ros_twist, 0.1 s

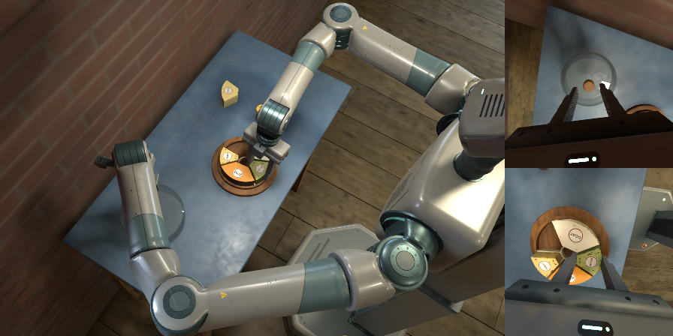R 490 75 47, 0 11 -99, -100 2 0, 56. L 651 373 133, 0 0 -100, 51 -86 0, 54. Camera 233 623 1255, 20 -40 -89, -82 -57 7

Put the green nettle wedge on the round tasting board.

right_twist: {linear: {x: 0.008, y: 0.000, z: -0.009}, angular: {x: 0.00, y: 0.00, z: 0.00}}
right_gripper: {position: 0.053}
left_twist: {linear: {x: 0.000, y: 0.000, z: 0.000}, angular: {x: 0.00, y: 0.00, z: 0.00}}
left_gripper: {position: 0.054}
